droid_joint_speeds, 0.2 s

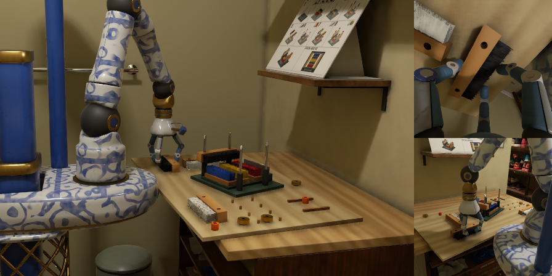R joints -41 11 5 136 -2 34 -139, 279 217 41, 0 0 -100, -100 -9 0, 58, tips 0 -45 146, 26 20 145, -27 19 145. Torso joints 518. Base. Camera -7 -1385 445, 26 95 -20, 97 -26 3

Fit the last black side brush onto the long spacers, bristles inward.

[0.04, -0.31, 0.04, -0.11, 0.05, 0.41, -0.05, 0.71, 0.000, 0.024, -0.007, 0.000, -0.016, 0.000, -0.008, -0.009, 0.003, 0.000, 0.000, 0.000, 0.00]
